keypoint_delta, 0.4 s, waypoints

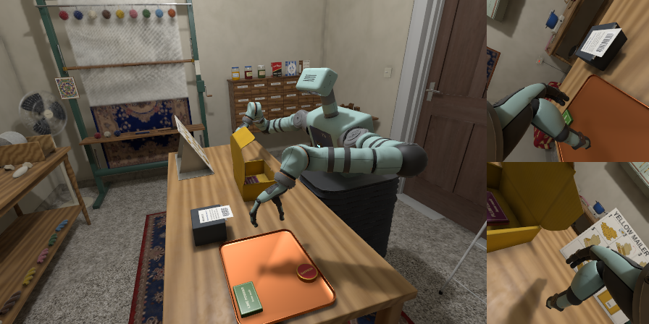R -37 440 1308, 0 100 -1, -89 -1 -46, 67, tips 12 0 104, 18 79 105, 4 80 105. L 48 448 608, 3 98 -20, 97 3 25, 72, tips 12 3 104, 17 -82 105, 3 -81 105. Base. Camera 576, -2 39 92, 100 6 0

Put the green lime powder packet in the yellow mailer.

R500500500504500502496500498t500500500i500500500m500500500 L451513388502498489502498487t500500500i500500500m500499500 B500500500
